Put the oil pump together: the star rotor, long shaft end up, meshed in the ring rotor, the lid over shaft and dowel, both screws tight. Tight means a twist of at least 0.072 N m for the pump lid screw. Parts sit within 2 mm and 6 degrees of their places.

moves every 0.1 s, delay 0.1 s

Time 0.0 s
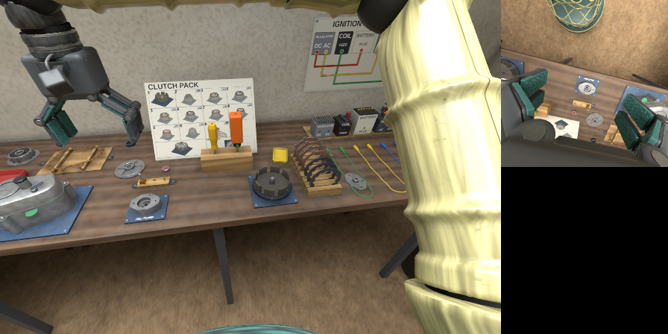C541 R432558335500600500401500490112e552503344

hold
B502500505
B507500518
B513500534
R497501501 B519501550
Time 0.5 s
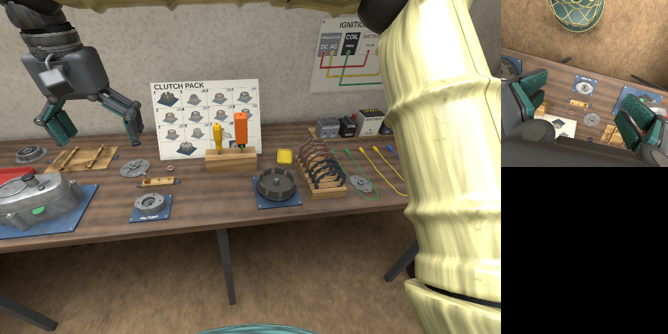C541 R432558335500600500401500490112e554503343

B523501560
B526502565
B526502565
B524501559
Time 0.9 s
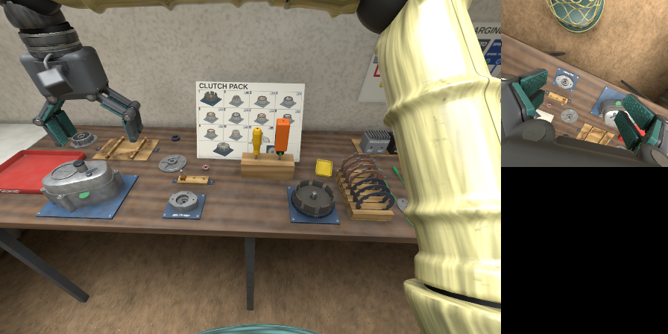C541 R432558335500600500401500490112e556503341

B519501548
B514501537
B508500519
R501500499
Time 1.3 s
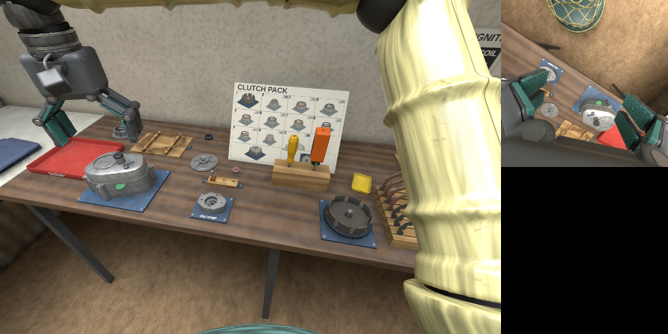C541 R432558335501600500401501490112e553503343

R503499499
hold
hold
hold
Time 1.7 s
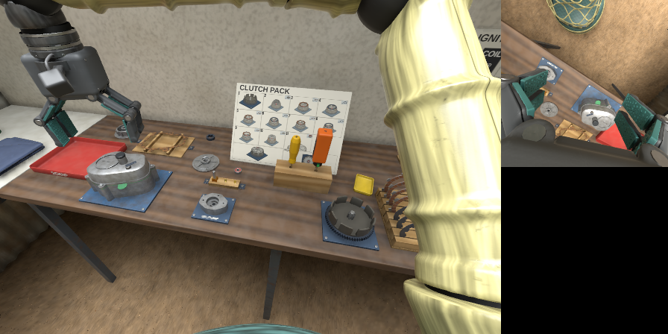C541 R432558335500600500401500490112e552503344

hold
R502505508
R503511519500501500497
R505518531500502500500
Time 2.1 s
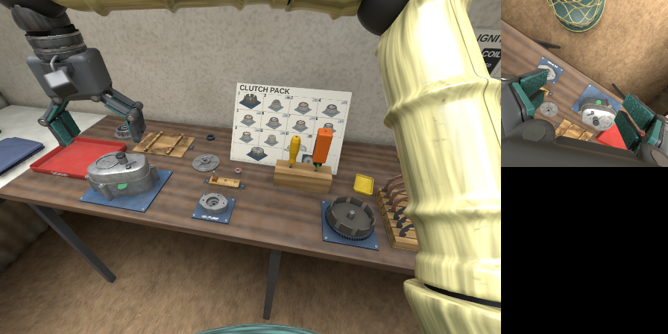C541 R433560338500600500401500490112e553503345

R507523539500502500494
R508526545500502500500
R508527547500503500496
R508527547501503500500
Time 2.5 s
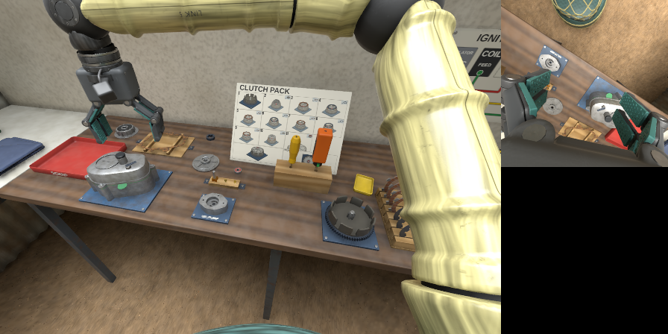C541 R436570355500600499400500493104e556511349

R508527547501504500496
R508527547501504500500
R508527547501504500495
R509527548501504500500
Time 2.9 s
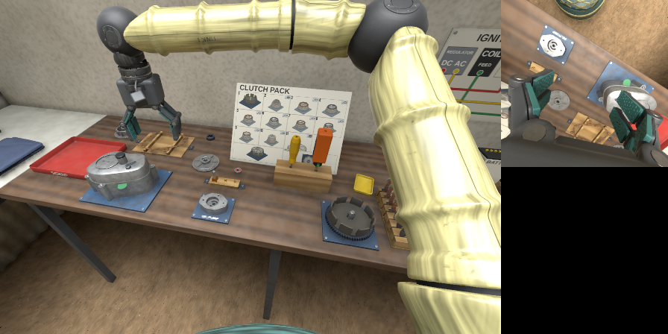C541 R439581375501600499400501498096e558520354

R509526547501504501496
R509526547501504501500
R509526547501504500495
R509527546501504500500
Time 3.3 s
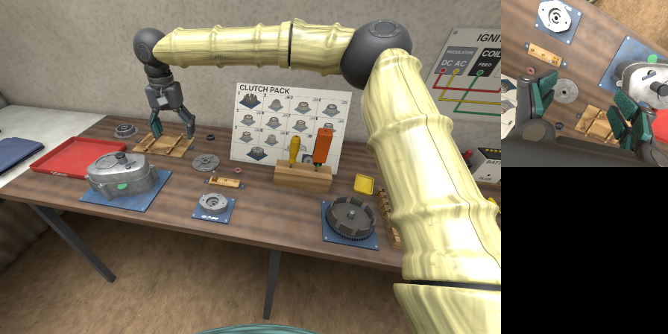C541 R443593396500600499400500504087e558529358

R509526546501505500496
R509526547501505500500
R509526547501504500496
R509526547501504500500
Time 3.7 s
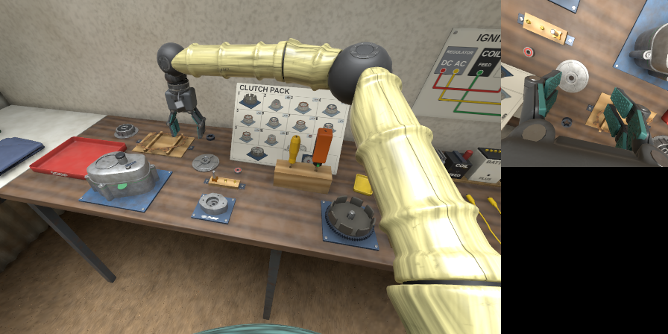C541 R447605416500600499401500511079e555538362

R510526547501504500497
R510526547501503500500
R510526547501503500497
R509527547502503500500
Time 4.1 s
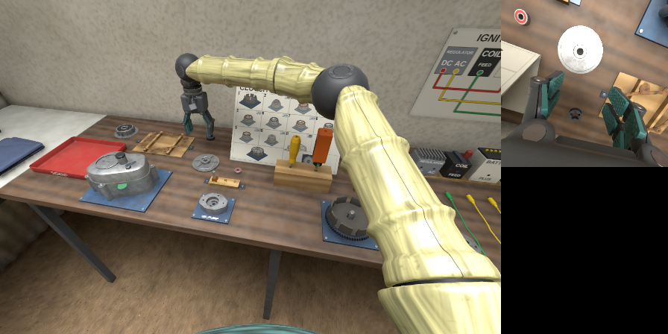C541 R452616436500600499401501516072e549548365

R509526547502503500500
R507526545
R506525542501502500500
R503521534
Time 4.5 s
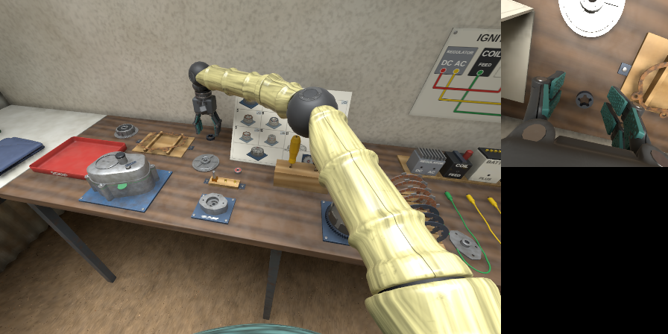C541 R456628456500600499402500519071e537561366

R500514524
R499506512
R499501504
hold
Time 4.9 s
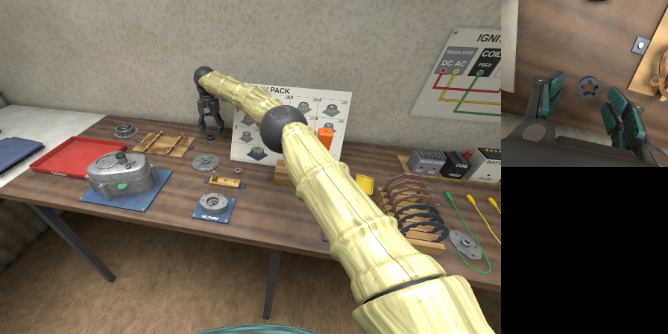C541 R457633464500600499402500521071e521571363

hold
hold
hold
R499499500
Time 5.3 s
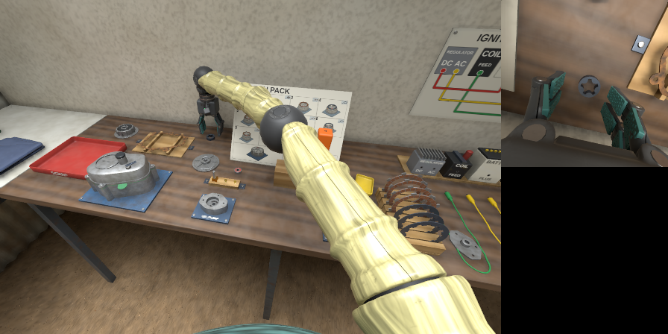C541 R457633465500600500402500520071e521570363

hold
R498499499
hold
hold
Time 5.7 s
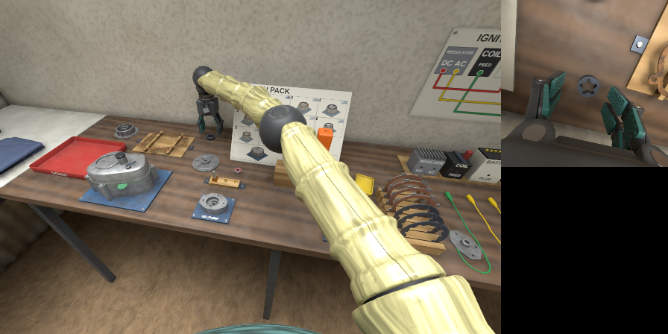C541 R456633464500600500402500521071e521570363

hold
R497504498500500500481
R494508497
R495512497
R498512499
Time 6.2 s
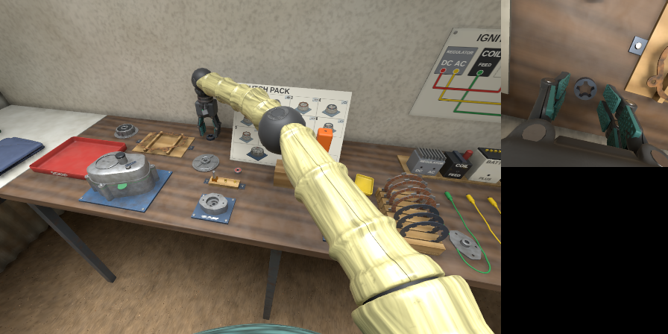C541 R454635464500600500402500520053e520571363

R501508500
hold
hold
R499499499501500500476
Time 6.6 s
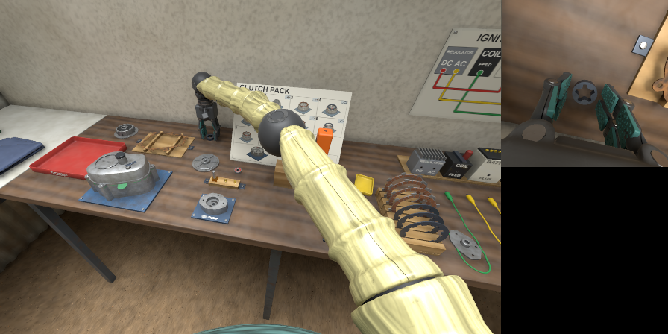C541 R454638464500600500402500521052e520573363

hold
hold
R500500500
hold
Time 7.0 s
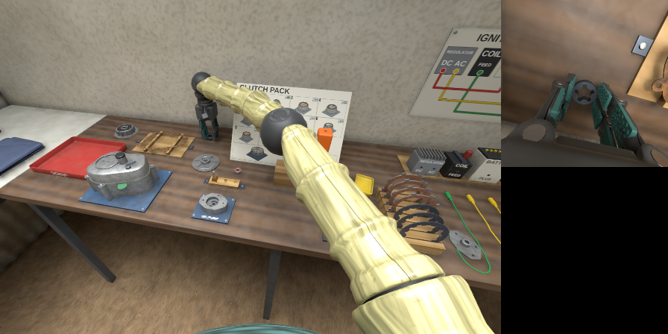C541 R454638464500600501402500521038e521572363

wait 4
R500501500
hold
hold
R500493499
R501485496
R503478488500501501500
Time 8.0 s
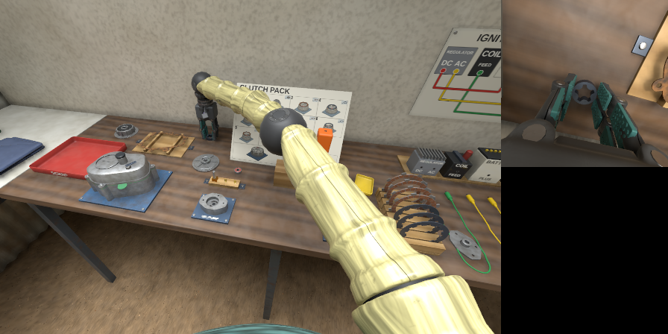C541 R454637463500600500402500521038e522572363

R506475478500503501500
R509474467499505501500
R511475459499506500500e553465502
R513478454499508500500e552467499
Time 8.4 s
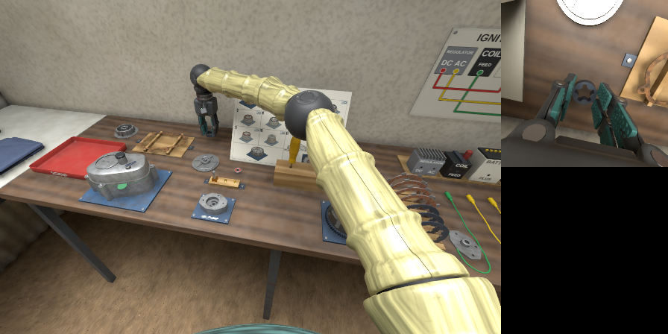C541 R456628455500600501403499525038e538561366

R515481451498509500500e549471496
R516485450498510501500
R515487449498510501500
R515490448498511500500
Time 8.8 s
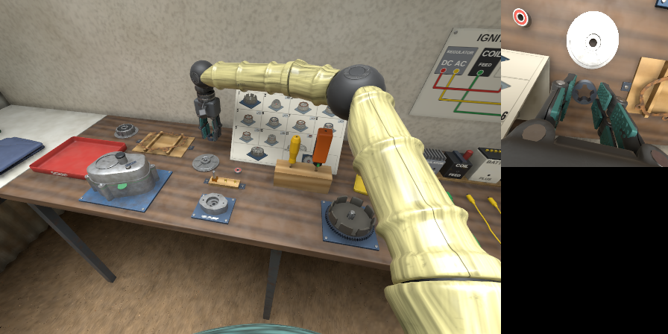C541 R463620435500600502407499537038e561547364

R516492448498511500500
R516494449498511500500
R516496449498511500500
R514499449499511500500
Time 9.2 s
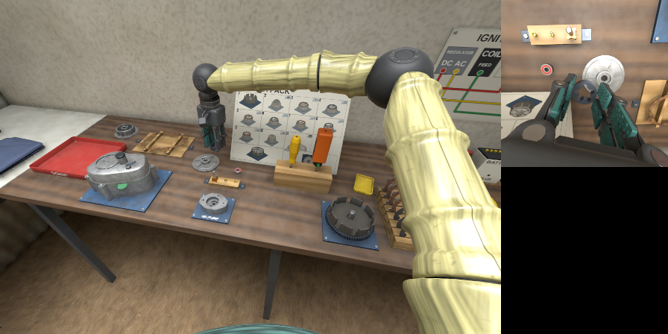C541 R469616413499600501414499551038e577539360

R513501448499510500500
R513503448499509499500
R513507449498508499500
R511511450498507500500
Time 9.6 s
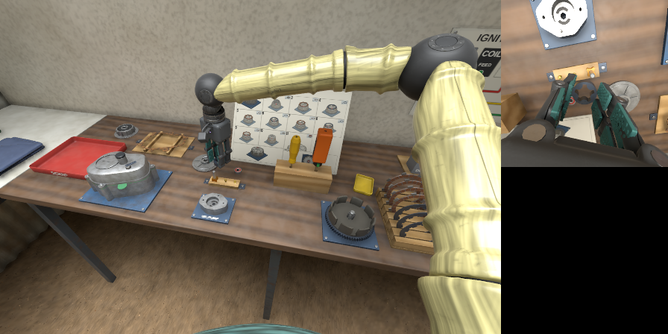C541 R475617391500600502423499563038e588533356

R509513454499506500500
R506512464
R503511474
R501507487
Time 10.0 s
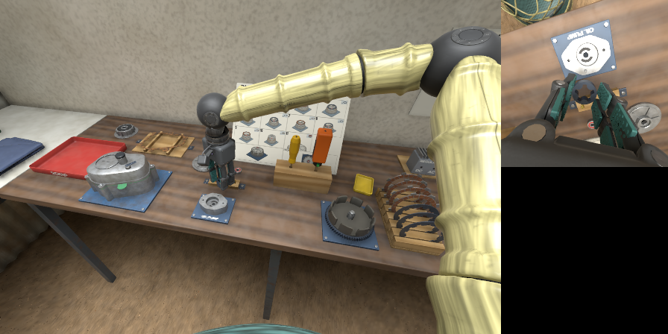C541 R479622371500600501428499569038e594530353

R501503495
hold
hold
R494501496
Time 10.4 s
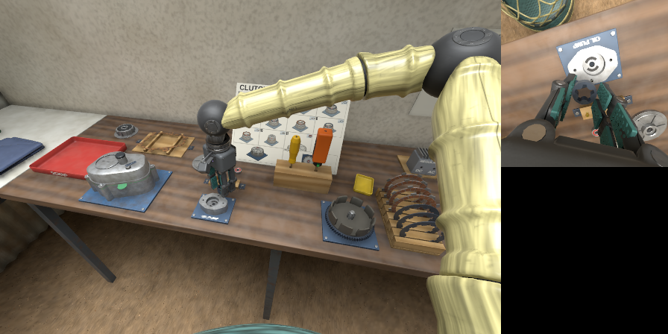C541 R480624368500600501428500569038e594531353

R488503491
R484505486
R483506484500501499500
R486508487
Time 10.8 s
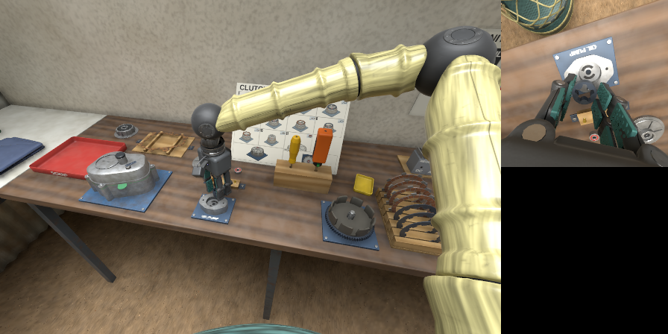C541 R476625365500600501428500569038e590530354

R491509492
R496507496
R499504499
R499502500
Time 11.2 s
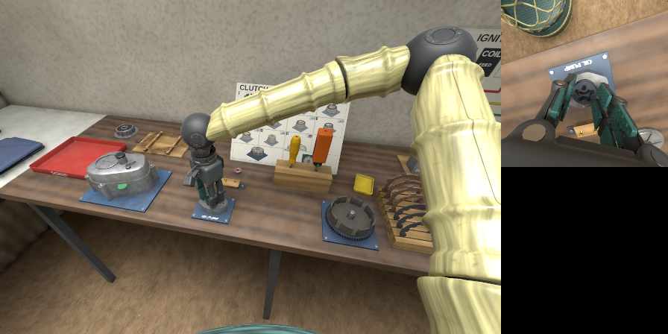C541 R471628361501600500429500570038e585531356

hold
R500501500
R501501500
R501502500
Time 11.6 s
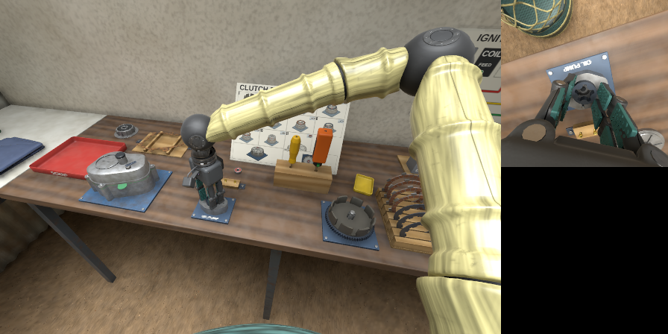C541 R471629361501600500429500570038e584531356

R500503500
hold
hold
hold
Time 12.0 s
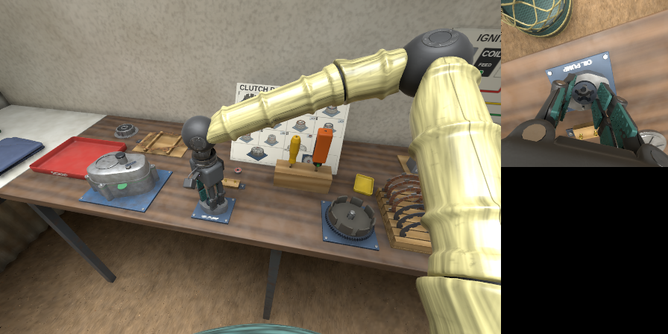C541 R471630361501600500429500570038e584532356

R500500499500500500510
R500500499500500500509
hold
hold
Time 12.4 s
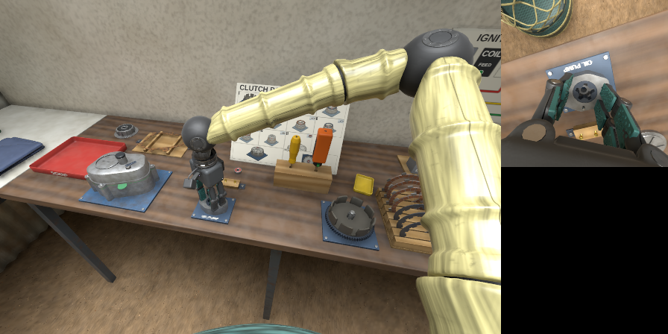C541 R472630361501600500429500570047e584532356

R499497500
R499491500
R500489502
R500490506500499500500
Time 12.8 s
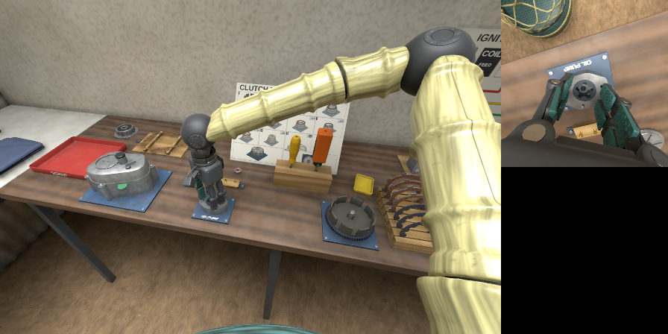C541 R471628361501600500429500570047e585531356

R500491512500492500505
R499489519500481500500
R498488523500473500509
R499489524500469500500
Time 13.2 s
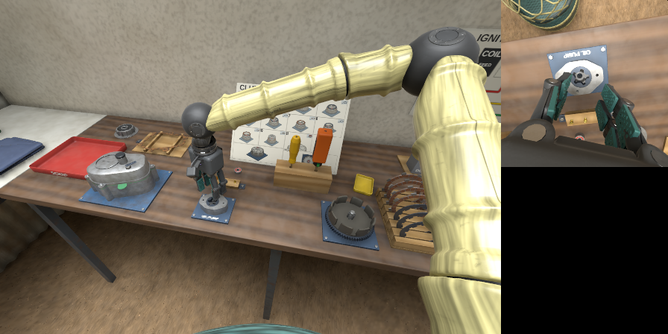C541 R471623367501600500417500555055e586531356

R499491523500472500500
R499492520500480500500
R499494514500489500500
R500498506500496500500
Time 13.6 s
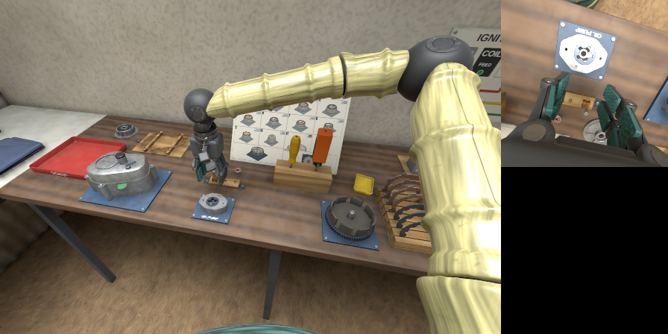C541 R471620376500600500403500522058e587534357

R500500501501499500503
hold
R499500500500500500500
hold
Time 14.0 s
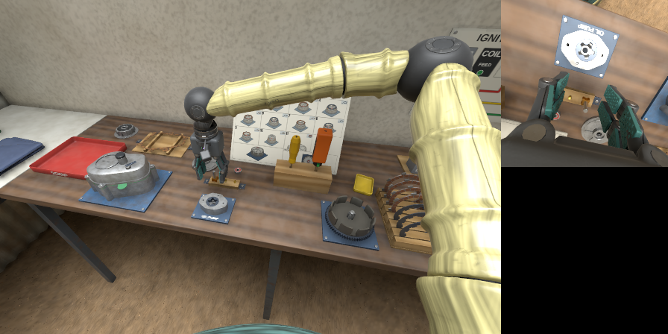C541 R471619377500600500402500520061e587535357

R500500500
hold
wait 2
R500502508500500500492
R499503516500500500481
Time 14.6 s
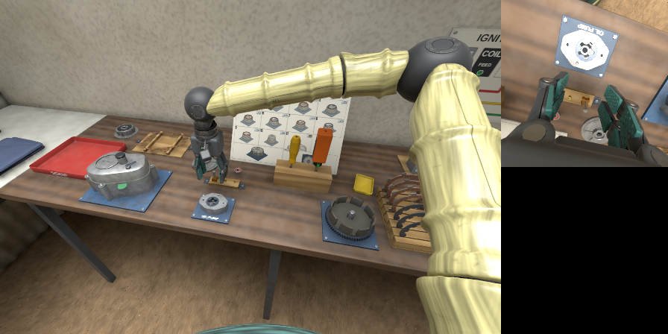C541 R471619377500600500402500520061e587535357

R499505524
R499506528500500500485
R499506529
R499507527
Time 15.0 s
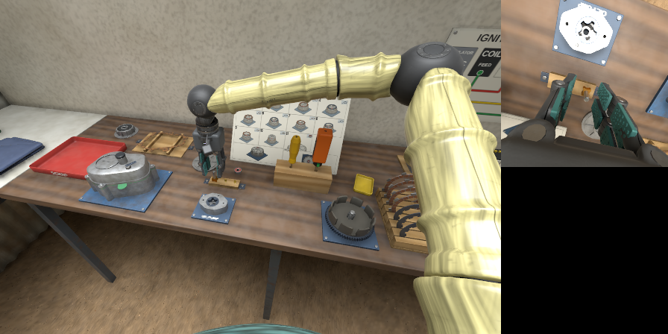C541 R471621386500600499402500520032e585538358

R499511518
R499515508
R499516502
R499515500
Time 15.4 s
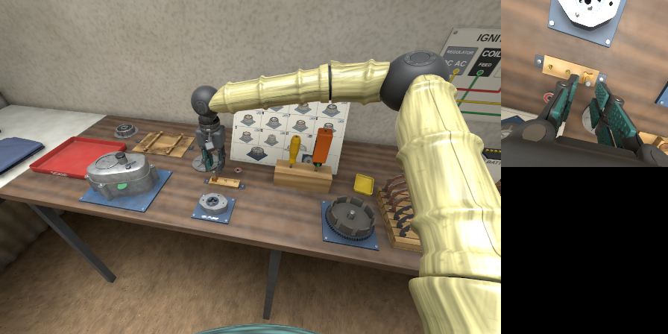C541 R470626395500600499402500520031e582541360

R500509499
hold
hold
R500500500501500500470
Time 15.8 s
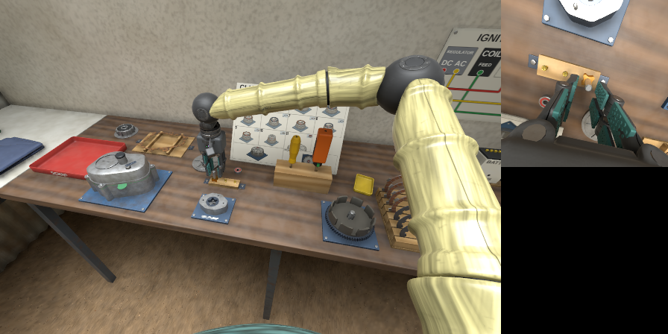C541 R470630395500600500402500520031e582543361

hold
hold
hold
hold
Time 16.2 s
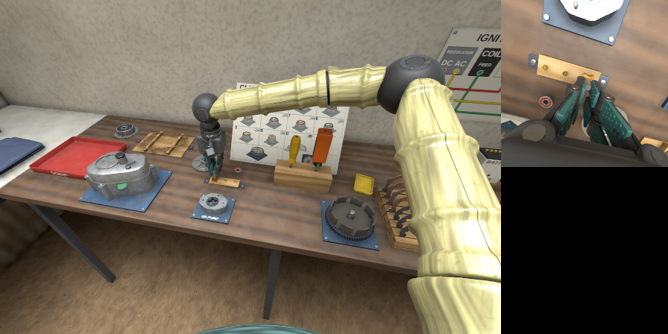C541 R470630395500600500402500520009e582543361

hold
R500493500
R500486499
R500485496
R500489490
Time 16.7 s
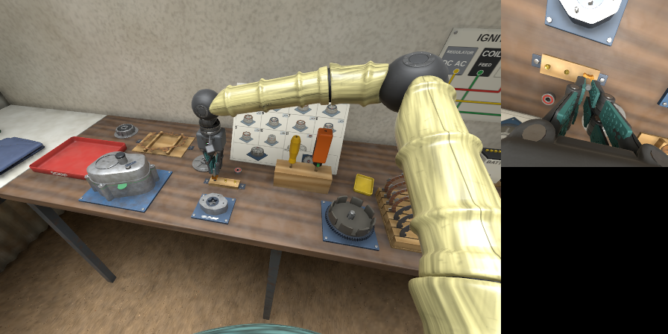C541 R470627394500600501402500520010e582542360

R502487481e509494496
R504484471
R506484463
R507488460499500500500
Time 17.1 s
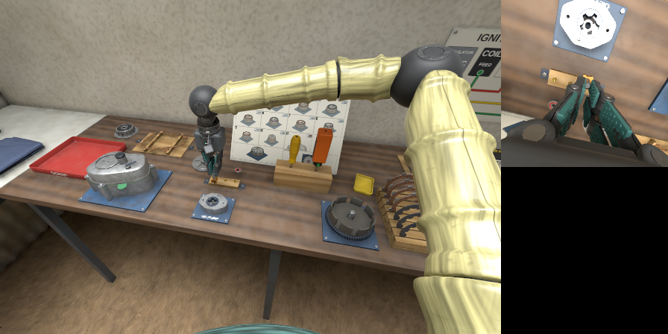C541 R471621385500600501402500520009e586538358

R506493466
R505496475
R503498487
hold
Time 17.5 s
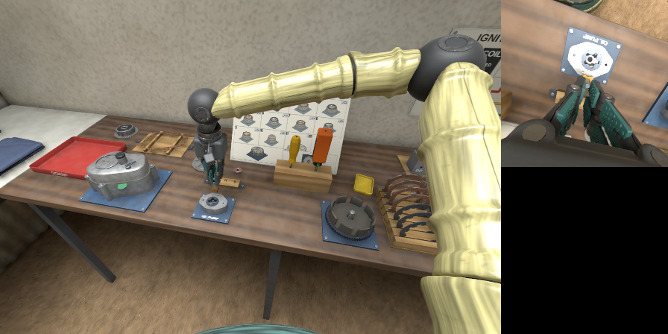C541 R474618372500600501402500520009e590534356

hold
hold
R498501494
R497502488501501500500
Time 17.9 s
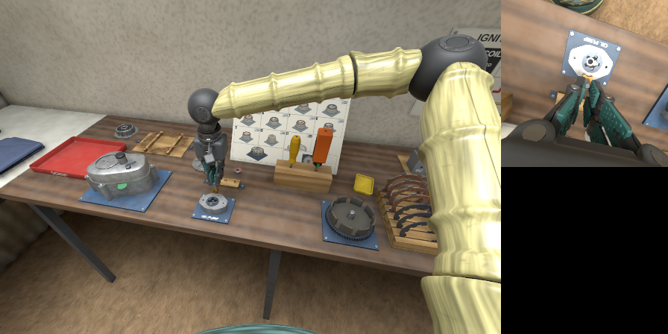C541 R474618371500600500402500520009e591534355

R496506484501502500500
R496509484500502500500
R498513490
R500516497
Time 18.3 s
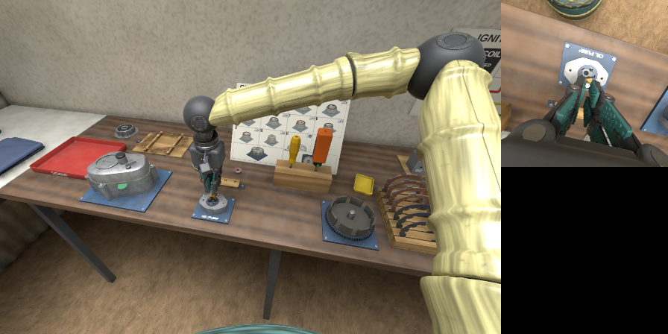C541 R472620365500600501403499523009e589533356

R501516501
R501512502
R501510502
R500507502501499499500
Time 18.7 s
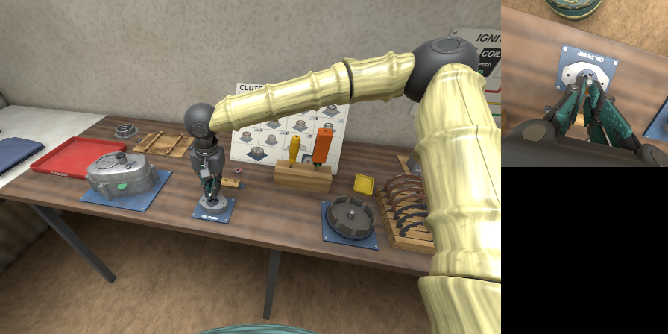C541 R472624364500600500403500523009e589535357

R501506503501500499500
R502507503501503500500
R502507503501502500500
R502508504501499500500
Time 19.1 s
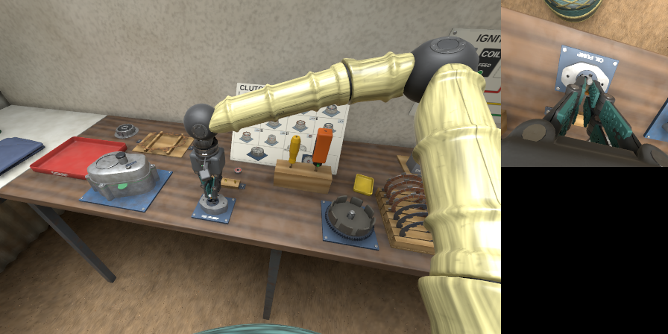C541 R472624364499600500403499524009e589535357

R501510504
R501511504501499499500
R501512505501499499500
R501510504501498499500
